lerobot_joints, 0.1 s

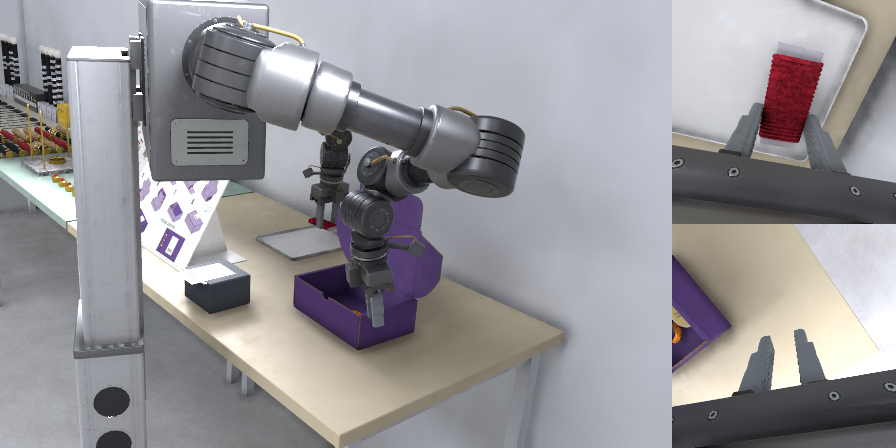R joints 75 17 -117 124 -72 -39 19, 358 -138 142, 18 4 -98, -6 -100 -5, 24. L joints 69 48 -122 45 -46 17 34, 489 622 61, -2 6 -100, 91 42 0, 45. Torso joints 917. Base. Camera -88 -1226 716, 29 90 -32, 95 -29 6
{"right_j1.pos": 75.4, "right_j2.pos": 17.2, "right_j3.pos": -116.9, "right_j4.pos": 124.2, "right_j5.pos": -71.7, "right_j6.pos": -39.3, "right_j7.pos": 19.3, "right_grip.pos": 21, "left_j1.pos": 68.9, "left_j2.pos": 47.9, "left_j3.pos": -121.9, "left_j4.pos": 44.6, "left_j5.pos": -45.9, "left_j6.pos": 16.7, "left_j7.pos": 33.8, "left_grip.pos": 41, "t1.pos": 916.6, "forward.pos": 0.0, "left.pos": 0.0, "turn_left.pos": 0.0}

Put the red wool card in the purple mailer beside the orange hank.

{"right_j1.pos": 75.4, "right_j2.pos": 17.3, "right_j3.pos": -116.9, "right_j4.pos": 124.0, "right_j5.pos": -71.6, "right_j6.pos": -39.2, "right_j7.pos": 19.0, "right_grip.pos": 21, "left_j1.pos": 70.7, "left_j2.pos": 49.0, "left_j3.pos": -121.7, "left_j4.pos": 46.6, "left_j5.pos": -47.6, "left_j6.pos": 16.2, "left_j7.pos": 33.5, "left_grip.pos": 37, "t1.pos": 916.4, "forward.pos": 0.0, "left.pos": 0.0, "turn_left.pos": 0.0}
